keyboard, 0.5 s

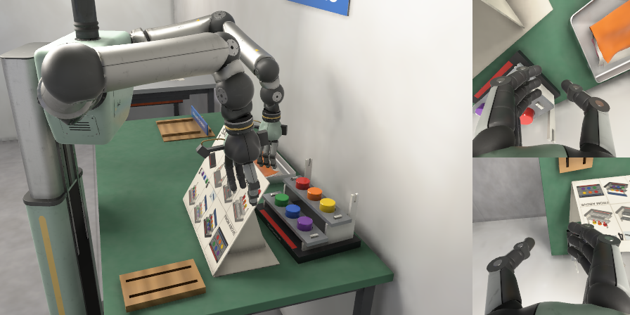R 29 486 861, 13 99 4, -28 0 96, 55, tips 0 -37 145, 23 35 147, 0 36 147, -23 35 146. L 119 649 1353, 1 100 0, 36 0 93, 33, tips 0 26 144, 23 -24 146, 0 -25 146, -23 -23 147. Base. Camera 1617, 0 43 90, 100 -1 0

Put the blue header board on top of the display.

L> a39 f10 w107 e12 x5 thumb 0 -4 0 index 0 3 0 middle 0 3 0 ring 0 2 0
